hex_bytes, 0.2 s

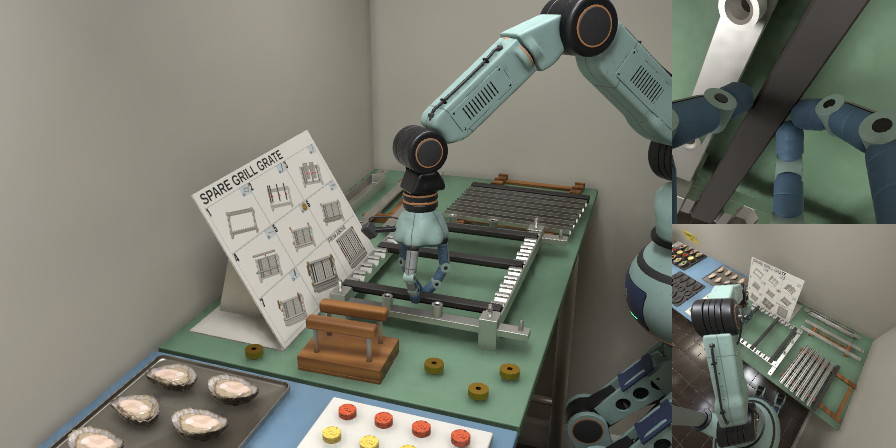R 125 604 1168, 0 100 -8, 43 8 90, 19, tips 0 -30 147, 10 8 144, -7 8 146. Base. Camera 664, -2 38 93, 100 4 0

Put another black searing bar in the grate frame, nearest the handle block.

7FA82B75C800800800A4C8007BF7FB89084880F72D855802800800800
